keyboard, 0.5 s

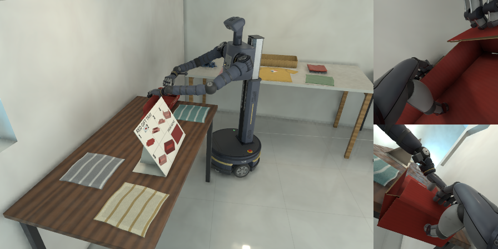R -160 840 2079, -23 80 -56, -30 -60 -74, 56, tips 15 11 124, 21 82 125, 4 82 126, -12 83 122, -27 85 109. L -274 886 1955, -36 89 27, 71 45 -54, 73, tips 15 -4 124, 21 -93 125, 4 -92 125, -13 -93 122, -28 -93 108. Base. Camera 1703, -1 50 87, 100 1 0

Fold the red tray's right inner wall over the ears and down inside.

R> middle 0 1 0 L> a3 r40 k4 q2 l6 z21 thumb 0 3 1 index 0 -6 0 middle 0 -5 0 ring 0 -6 0 little 0 -4 -2
